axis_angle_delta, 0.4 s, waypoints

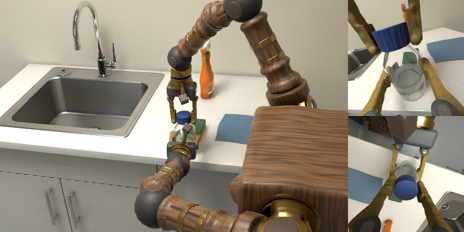R 384 -378 128, -1 0 -100, 100 6 -1, 45. L 383 -379 57, 13 -98 -17, -99 -13 0, 68. Camera 35 882 927, 25 -82 -52, -97 -25 -6

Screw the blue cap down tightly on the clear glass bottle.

right position: 0.0 0.0 0.0; rotation: -0.01 0.00 -1.00 55.5; gripper: 3.6
left position: -0.1 0.0 0.0; rotation: -0.24 0.97 0.09 0.4; gripper: 5.8
